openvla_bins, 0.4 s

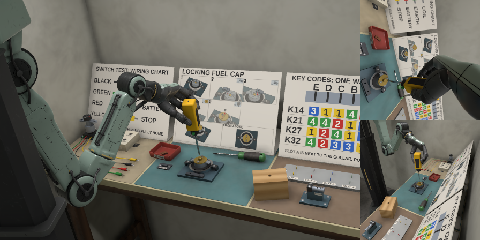R 30 -12 1584, 75 62 23, 13 -48 87, 35, tips 24 29 148, 27 85 150, 5 83 150, -16 80 145. Camera 949, -16 -87 -46

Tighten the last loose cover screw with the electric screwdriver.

135 115 139 134 161 145 46 127 128 128 128 128 128 128 128 128 128 128 128
